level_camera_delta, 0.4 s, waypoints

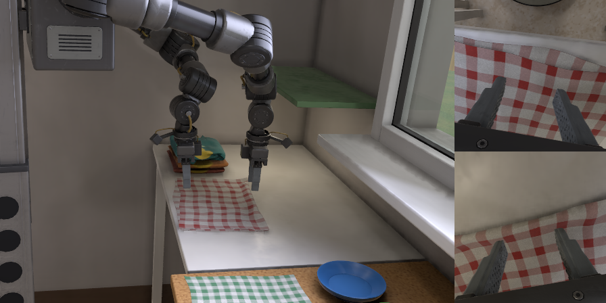R 123 577 1426, 0 100 0, 10 0 -99, 56. L -72 577 1408, 8 100 1, -10 0 100, 56. Base. Camera 1386, 3 32 95, 100 -8 0

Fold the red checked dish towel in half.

R487552501500497500500 L499552497500497500500 B500500500
